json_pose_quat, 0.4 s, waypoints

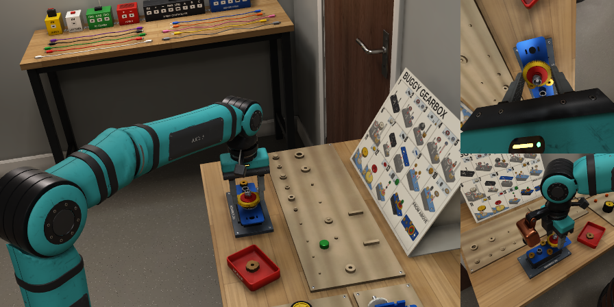R 630 -134 84, 0 0 -100, -48 88 0, 54. Camera -428 -597 928, 77 36 -53, 37 -93 -10
{"arm": {"position": [0.630, -0.134, 0.084], "rotation": [0.000, -0.247, 0.969, 0.001], "gripper": 0.054}}

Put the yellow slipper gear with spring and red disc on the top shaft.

{"arm": {"position": [0.631, -0.134, 0.072], "gripper": 0.044}}
